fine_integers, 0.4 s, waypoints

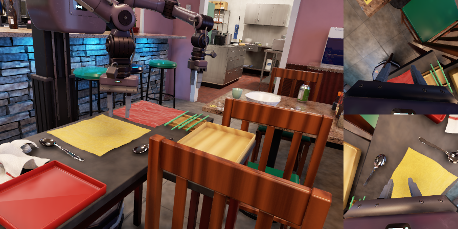R 473 -177 109, 0 0 -100, -84 -55 1, 41. L 480 357 125, 0 0 -100, 80 -60 0, 55. Base. Camera 987 -743 379, -47 82 -33, 85 52 8
47299,-17660,10885,27602,-14920,-51,4051,47991,35663,12544,28061,14114,-59,5506,0,0,0

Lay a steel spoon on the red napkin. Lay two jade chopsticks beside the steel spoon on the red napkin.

49238,-16610,10277,30222,-8617,-55,4051,50129,33690,12710,30533,7316,73,5506,9,-5,-1
